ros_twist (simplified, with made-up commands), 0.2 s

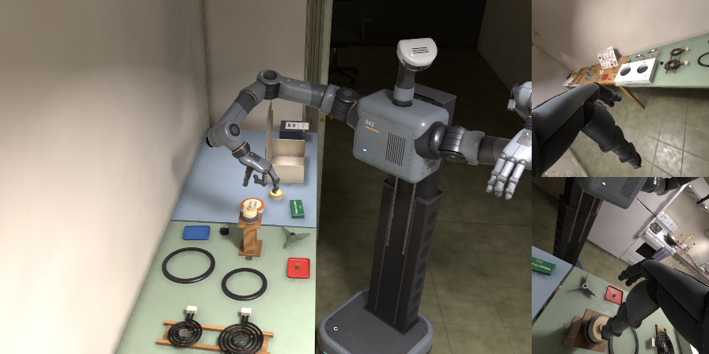R 502 -229 267, 0 0 -100, -50 86 0, 90, tips 17 -7 124, 28 100 125, 6 100 125, -13 40 66. L 339 503 547, 0 0 -100, -100 0 0, 96, tips 17 13 122, 29 -106 123, 6 -107 125, -18 -107 121. Camera 1549 922 1250, -58 -62 -52, -73 68 0

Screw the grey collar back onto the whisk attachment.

right_twist: {linear: {x: -0.038, y: 0.015, z: 0.042}, angular: {x: 0.00, y: 0.00, z: 0.00}}
right_gripper: {position: 0.090}
right_thumb: {thumb_x: 0.000, thumb_y: 0.000, thumb_z: 0.000}
right_index: {index_x: 0.000, index_y: 0.000, index_z: 0.000}
right_middle: {middle_x: 0.000, middle_y: 0.000, middle_z: 0.000}
right_ring: {ring_x: 0.000, ring_y: 0.000, ring_z: 0.000}
left_twist: {linear: {x: 0.000, y: 0.000, z: 0.000}, angular: {x: 0.00, y: 0.00, z: 0.00}}
left_gripper: {position: 0.096}
left_thumb: {thumb_x: 0.000, thumb_y: 0.000, thumb_z: 0.000}
left_index: {index_x: 0.000, index_y: 0.000, index_z: 0.000}
left_middle: {middle_x: 0.000, middle_y: 0.000, middle_z: 0.000}
left_ring: {ring_x: 0.000, ring_y: 0.000, ring_z: 0.000}
